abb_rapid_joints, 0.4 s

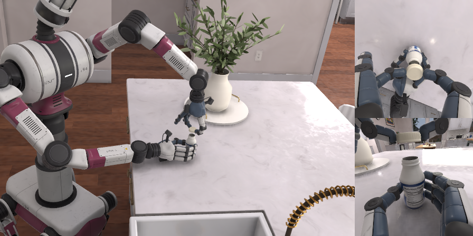R joints 48 -5 106 64 148 -3 165, 578 293 45, 49 87 -9, 87 -49 0, 36, tips 0 -29 145, 23 27 147, 0 25 147, -23 26 147. L joints 130 -11 -23 85 31 -53 136, 579 299 125, -1 0 -100, 96 -29 0, 29, tips 0 26 129, 23 -87 141, 0 -21 130, -23 -87 141. Torso joints 269. Camera 1357 -950 1032, -49 71 -50, 79 60 8
T_ROB_R: MoveAbsJ [47.7,-4.9,106.2,63.6,148.2,-3.1,165.1], vmax, fine, tool0;
T_ROB_R: g_MoveTo 36.1;
T_ROB_R: Set_thumb [0.0,-28.5,144.9];
T_ROB_R: Set_index [23.0,26.8,147.1];
T_ROB_R: Set_middle [0.0,25.3,146.9];
T_ROB_R: Set_ring [-23.0,26.4,147.0];
T_ROB_L: MoveAbsJ [130.2,-10.7,-23.3,84.7,31.4,-52.9,135.7], vmax, fine, tool0;
T_ROB_L: g_MoveTo 28.9;
T_ROB_L: Set_thumb [0.0,25.7,128.6];
T_ROB_L: Set_index [23.0,-87.1,141.2];
T_ROB_L: Set_middle [0.0,-20.9,130.1];
T_ROB_L: Set_ring [-23.0,-87.2,141.1];
Set_torso [269.5];

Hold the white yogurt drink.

T_ROB_R: MoveAbsJ [47.6,-4.9,106.2,63.5,148.2,-3.1,165.0], vmax, fine, tool0;
T_ROB_R: g_MoveTo 21.4;
T_ROB_R: Set_thumb [0.0,-21.6,143.2];
T_ROB_R: Set_index [23.0,22.6,146.3];
T_ROB_R: Set_middle [0.0,22.2,146.3];
T_ROB_R: Set_ring [-23.0,23.4,145.9];
T_ROB_L: MoveAbsJ [128.0,-10.5,-22.7,85.1,32.1,-50.2,135.2], vmax, fine, tool0;
T_ROB_L: g_MoveTo 13.9;
T_ROB_L: Set_thumb [0.0,22.1,127.3];
T_ROB_L: Set_index [23.0,-87.0,141.3];
T_ROB_L: Set_middle [0.0,-15.5,128.3];
T_ROB_L: Set_ring [-23.0,-87.1,141.2];
